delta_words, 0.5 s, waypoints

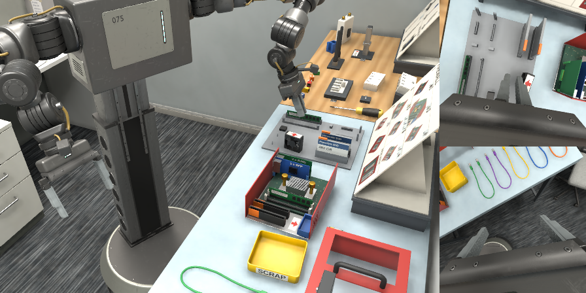R -321 623 689, 35 88 -31, -66 0 -75, 110. L 255 725 1207, 36 92 -18, -44 0 -90, 13. Base. Camera 857, -2 58 81, 100 3 0

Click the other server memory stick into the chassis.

R right 0 L right 32 down 45 away 129 tipright 1 B500500500
